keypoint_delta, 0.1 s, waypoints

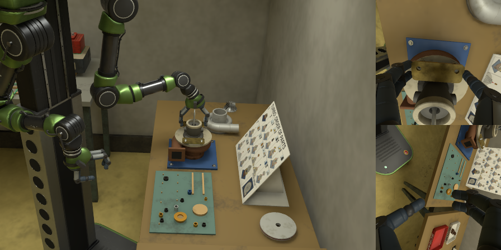R -274 962 1193, 55 77 33, 67 -64 37, 46, tips 0 -32 130, 12 31 131, -12 31 131. L 73 1049 1696, 0 100 0, 100 0 -1, 95, tips 0 55 145, 12 -57 147, -12 -57 147. Base. Camera 1184, 2 53 85, 100 -4 0

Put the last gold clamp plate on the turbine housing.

R501500500495503498502498501t500500500i500500500m500500500 L500506500486501500514500498t500488501i500511501m500511501 B500500500
